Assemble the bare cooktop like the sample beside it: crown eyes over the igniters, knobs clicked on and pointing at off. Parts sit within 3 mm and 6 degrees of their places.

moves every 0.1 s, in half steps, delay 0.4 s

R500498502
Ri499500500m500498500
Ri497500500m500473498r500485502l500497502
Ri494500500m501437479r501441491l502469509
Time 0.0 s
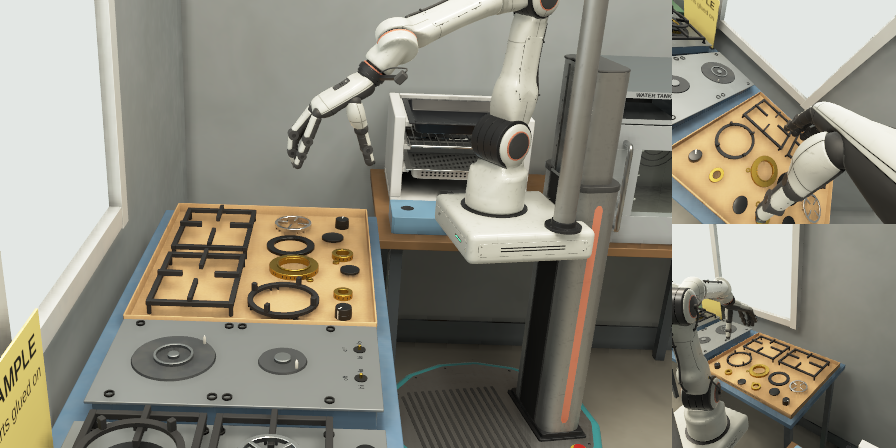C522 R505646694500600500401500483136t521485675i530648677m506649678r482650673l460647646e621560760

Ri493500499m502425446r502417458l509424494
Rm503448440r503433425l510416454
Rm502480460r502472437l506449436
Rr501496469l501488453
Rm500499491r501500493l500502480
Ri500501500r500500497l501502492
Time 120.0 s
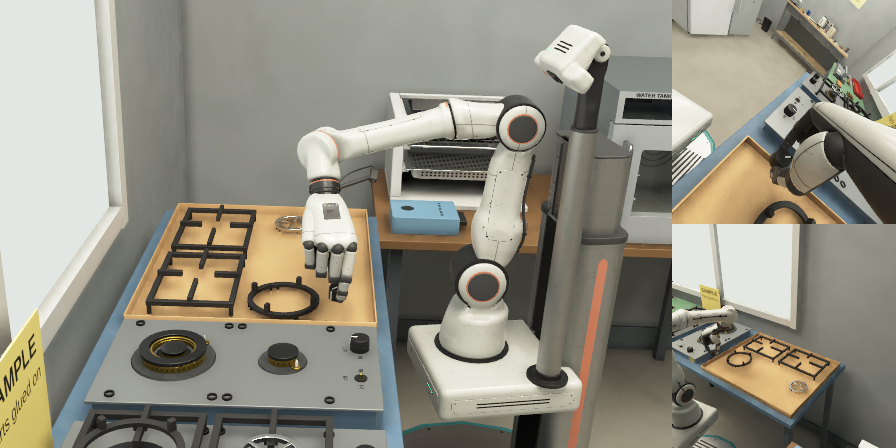C522 R508697634501600501511501401017t522540676i522594678m509564590r486561580l469559572e600615672

R507494393494536504500t501513497i502487497
R511496397496536504500t501516496i502484496
R515498401496536502500i502485496
R518502407496536502500t503527491i504473491m500500502r500500501
R522502414496534504500t505544482i507458482l500500501
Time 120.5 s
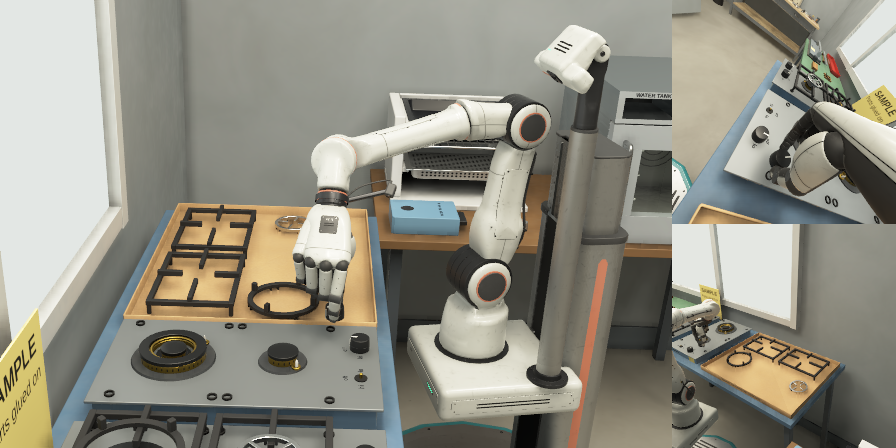C522 R508694608502600502483502401017t522540676i522594678m509564589r486561580l469559573e602616676

R527504422494532504500t506549478i509452477m500500501r499500500
R533508432496530502500t506549478i509451476m500500499l500500499
R536514445496526502500r500501498
R532520470496518502500
R522524493498508500500m500500499
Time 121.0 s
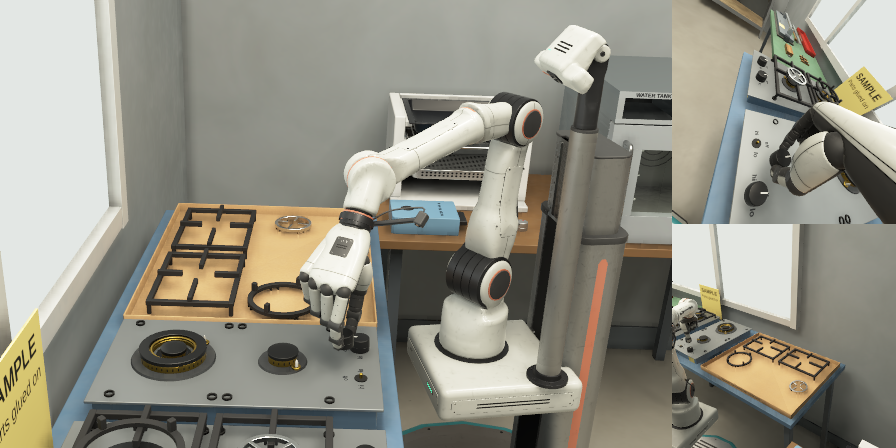C522 R512694582501600502452502412015t522543676i523593678m509564591r486561581l469559573e599616680

R510516501498502500500
hold
hold
R500500502
R500502502500496500500
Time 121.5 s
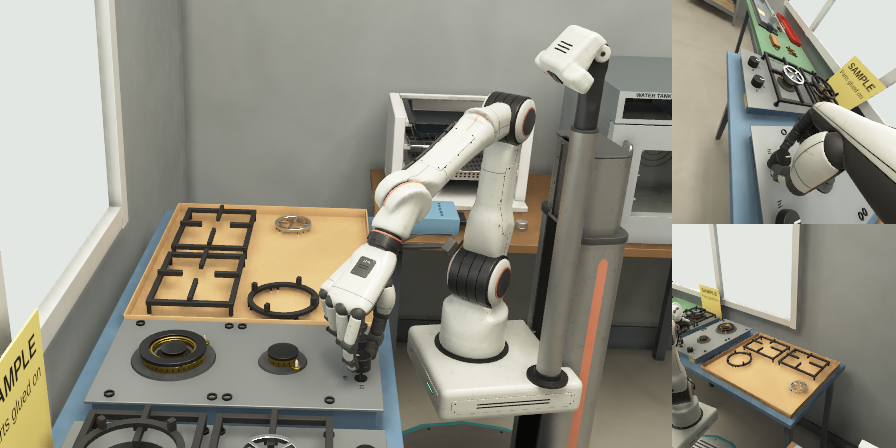C522 R520699572500600501438501422014t522543676i521593677m509564589r486561579l469559572e596616682

R500502502500494500500
R498502504500492500500
R500504504500492500500
R500506502
R500508502
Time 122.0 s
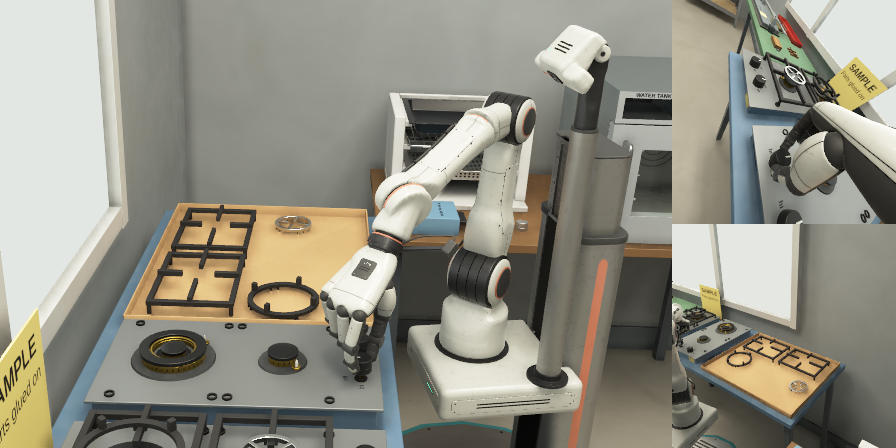C522 R520700572500600500439500421014t522543676i521593677m509564589r486561579l469559572e597616683

R500508502
R500508502
R500510502
R500510502
R500508502t505548478i510450476
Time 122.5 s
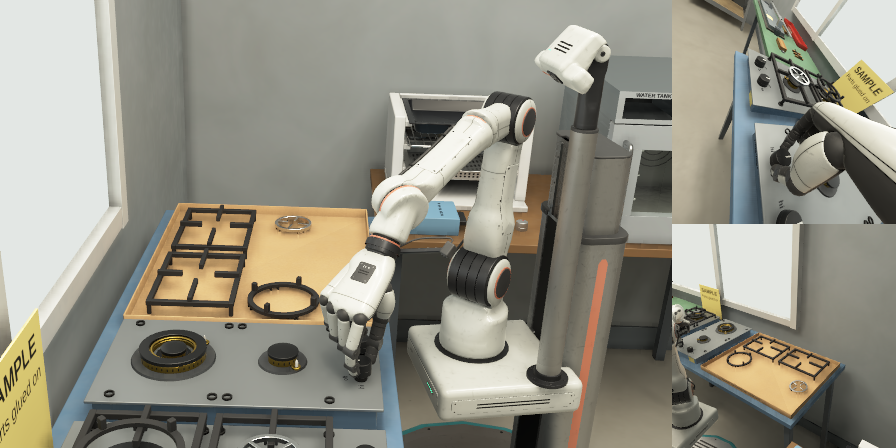C522 R520701572500600500442500418014t522543676i521593677m509564589r486561579l469559572e596616682

R500508502
R500512502
R500516502
R500520502
R500524502
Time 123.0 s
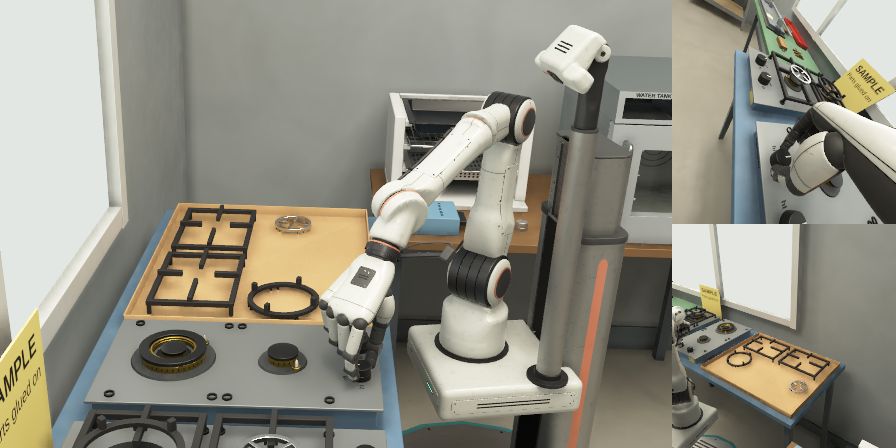C522 R520704572500600500442500418014t522543676i521593677m509564589r486561579l469559572e596615682

R500528502t506549478i509451477
R498532502
R498536504
R500538502
R500534502
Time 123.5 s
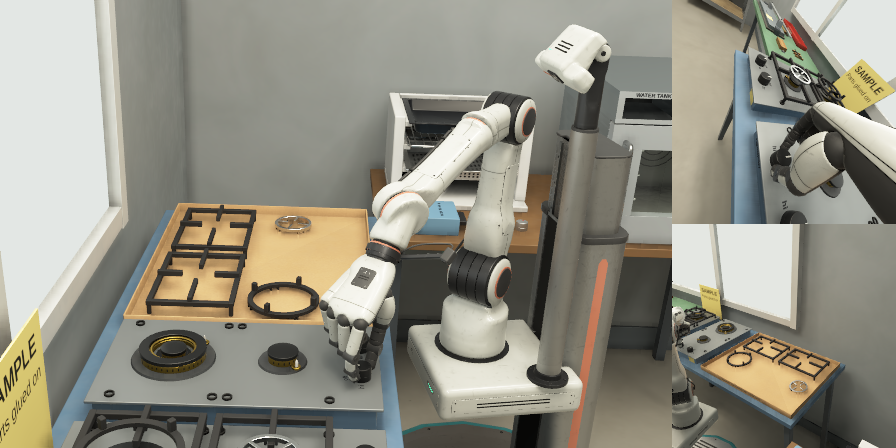C522 R520704572499600499442499418014t521542676i522593677m509564589r486561579l469559572e596615682

R500528502
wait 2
R500522502
R500516502
R500510502
R500504502
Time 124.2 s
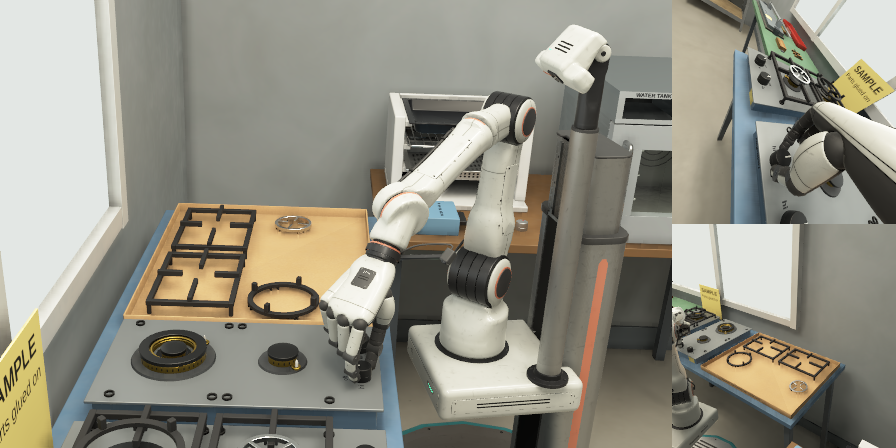C522 R519704572499600499442499418015t522542676i523592677m509564589r486561579l469559572e596615682

R500500502
R500494502
hold
R500494502
hold
hold
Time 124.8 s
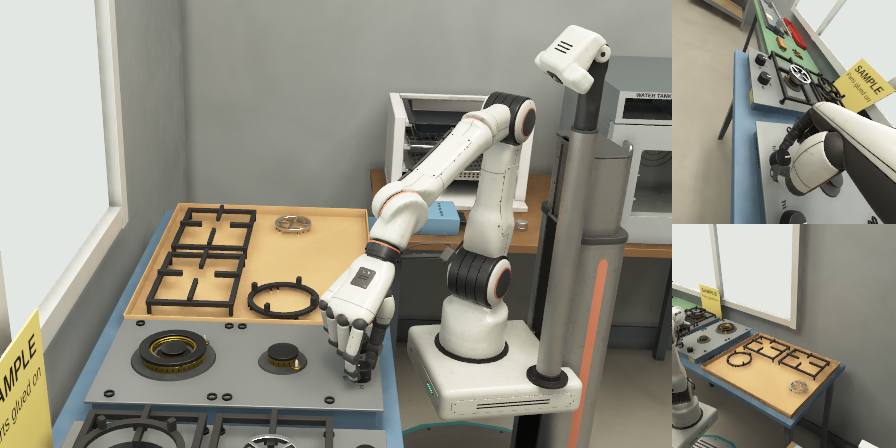C522 R520704572500600500442500418014t522542676i523593677m509564589r486561579l469559572e596616682

R500498502500500500500
hold
hold
hold
R500498502500500500500
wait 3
Rt504536487i505464487
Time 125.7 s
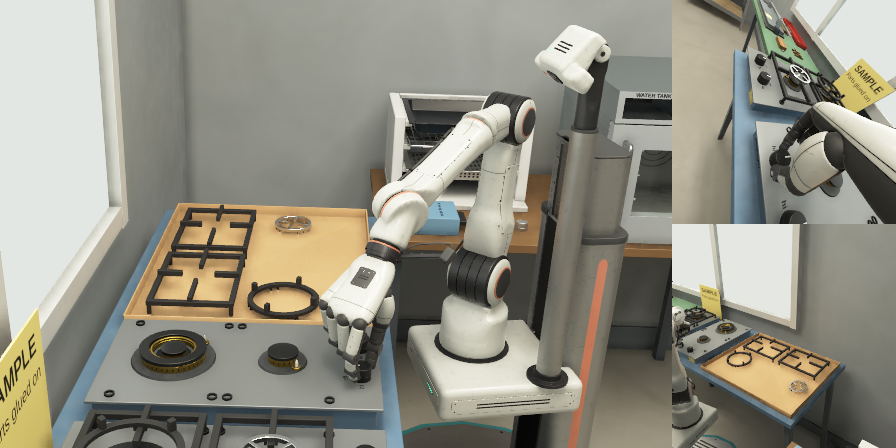C522 R519704572500600500442499419014t522542676i523592677m509564589r486561579l469559572e596615682

Rt501511497i501489497
Rt500499500i500501500
Ri499501500
Rt500499500i500501500
Rt500499500i500502500
R500500502t500494500i500505500m500499503r500499502l500499502
Rt499492500i499507500m500499508r500496505l501498505
Rt499495500i499505500m500499508r500497509
Ri499501500m500500509r500500506l501498507
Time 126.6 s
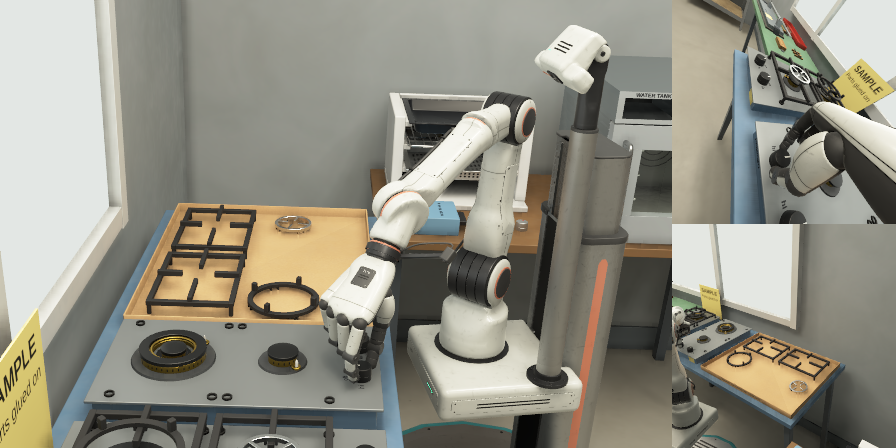C522 R519704572499600500442499419019t522539676i523596678m509564589r486561579l469559572e596615682

R500494502i499497500m499500508r500500504l500499505
R500478502500498498500m499500506r500500503l500500504
R500462502r500500503l501500502
R500460502500500500500i500499500m500500502r500500503l501500502
R500472502r500500503l501500502
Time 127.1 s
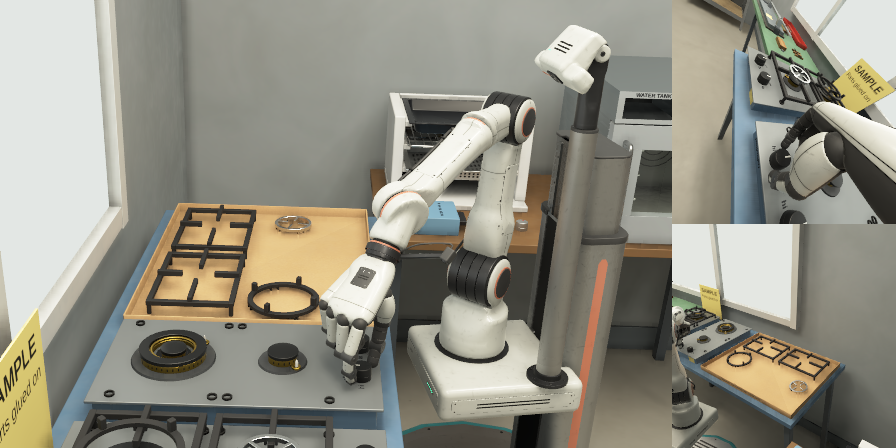C522 R520704572500600500442500419028t522532676i522602678m509562600r486558588l469556580e596615682

R500484502r500499502l500500502
hold
hold
hold
Rt500499501i500503501m500500502
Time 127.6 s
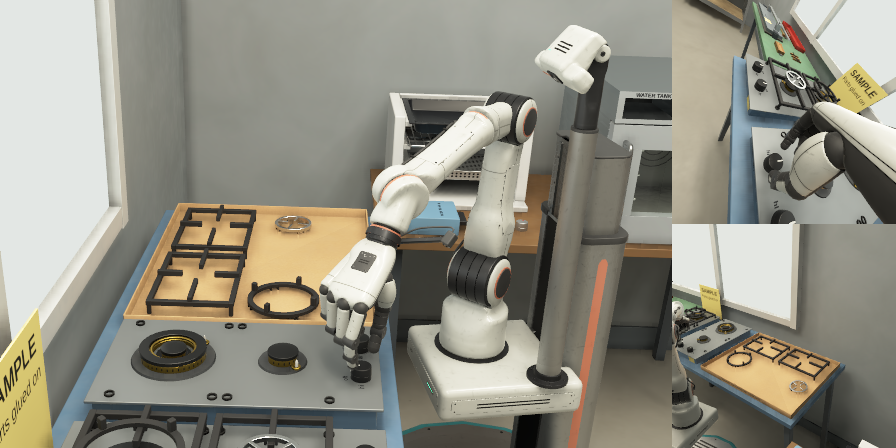C522 R520696572500600500442500418027t522533676i522600678m509562605r486558593l470556584e597616683

Rt499488503i501515503m499502519
Rt499470502i505530502m498516548
Rt500461499i508534500m498558565
Rt501466496i507527497m500574547
Ri507517496m502564519
Rm502534502
hold
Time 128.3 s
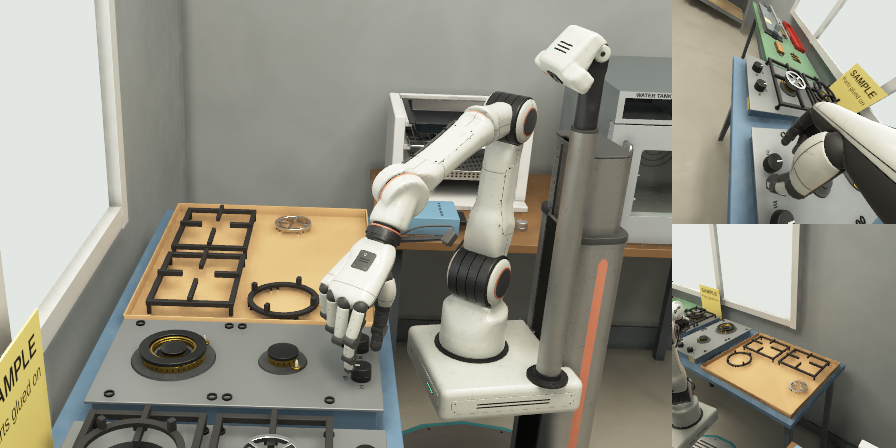C522 R520696572500600500442500418052t521518679i523618681m508564631r486557593l469556585e597616683

Ri501502499m501500500
R488496507500502500500t500506502i501496500m500491500
R471490516500506500500t500511501i500492499m500488500
R452488535500512500500t500512501m500488500
R438492556502518500500t500511500i500497498m500495500
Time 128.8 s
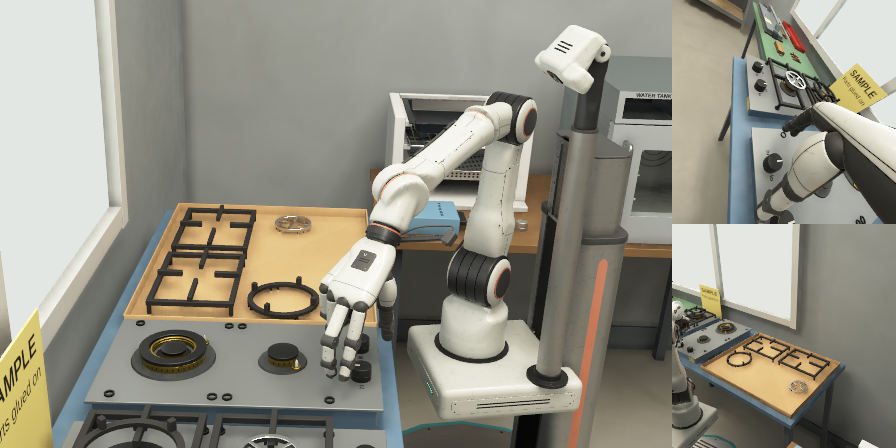C522 R520696572500600500442500418136t522484675i533645678m508648678r486557593l469556585e597616683

R429496571502524498500t499504500m500495500
R427496581502528498500t499500500m500499500
R432496587502530500500t500513501i500493501m500493500r500500498l501500498
R434496589502532502500t500502500i500498500m500499500r500500501l501500500
R436498591504532502500t501508501i500497500m500495500r499500500l501500500
